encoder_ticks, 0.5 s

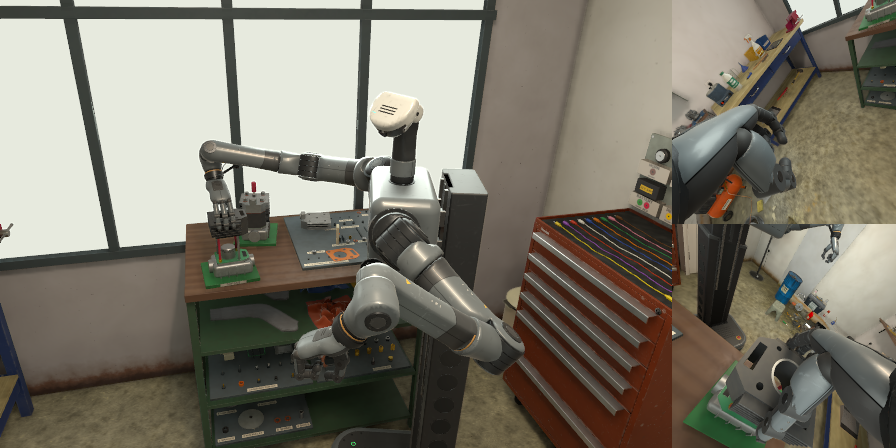R joints 66 51 -41 55 106 -109 -92, 616 -315 221, -3 -4 -100, -40 92 -2, 96, tips 17 -18 120, 30 110 121, 6 109 124, -18 108 121. L joints -48 37 78 138 99 -92 -19, 222 510 284, 0 0 -100, -98 19 0, 10, tips 18 -28 107, 26 -65 109, 6 -44 75, -13 -40 67. Torso joints 726. Camera 156 1247 957, 5 -90 -43, -100 -6 2
2797,2632,1584,2669,3257,808,999,96,17,-18,120,30,110,121,6,109,124,-18,108,121,1506,2470,2930,3623,3169,998,1827,10,18,-28,107,26,-65,109,6,-44,75,-13,-40,67,726

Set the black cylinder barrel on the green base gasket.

2785,2633,1586,2679,3254,818,998,96,13,2,124,31,93,126,6,95,126,-18,95,124,1505,2467,2932,3622,3170,997,1823,10,18,-28,108,25,-65,109,6,-44,74,-13,-40,67,726
